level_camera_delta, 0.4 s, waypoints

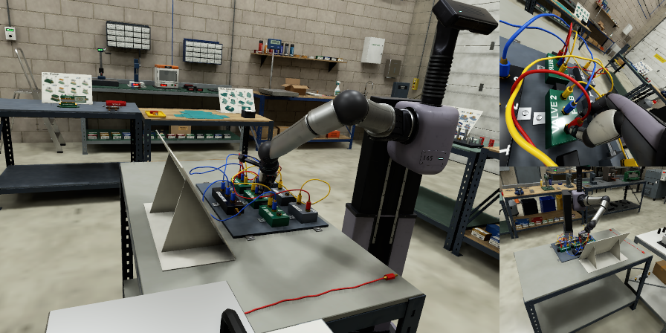R 80 430 1155, -16 98 8, 38 -1 92, 3, tips 14 28 104, 15 49 106, 5 38 53, -8 36 47. Base. Camera 503, 2 29 96, 100 -8 0

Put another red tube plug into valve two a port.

R499494500500500500507t500494500i498506500m500500500r500500501 B500500500
